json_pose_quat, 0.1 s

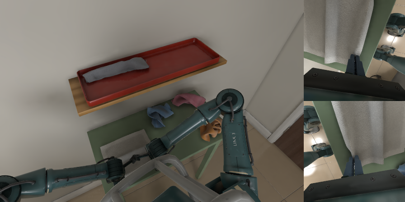R 367 -107 21, 21 0 -98, 98 1 21, 4. L 364 65 20, 21 0 -98, -98 0 -21, 3. Base. Camera 53 44 836, 60 -29 -75, -44 -90 -1
{"right": {"position": [0.367, -0.107, 0.021], "rotation": [0.076, 0.699, 0.707, 0.074], "gripper": 0.004}, "left": {"position": [0.364, 0.065, 0.020], "rotation": [0.073, -0.705, 0.702, -0.076], "gripper": 0.003}, "base": [0.000, 0.000, 0.000]}

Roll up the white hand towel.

{"right": {"rotation": [0.076, 0.699, 0.707, 0.073], "gripper": 0.024}, "left": {"rotation": [0.076, -0.704, 0.702, -0.072], "gripper": 0.024}}
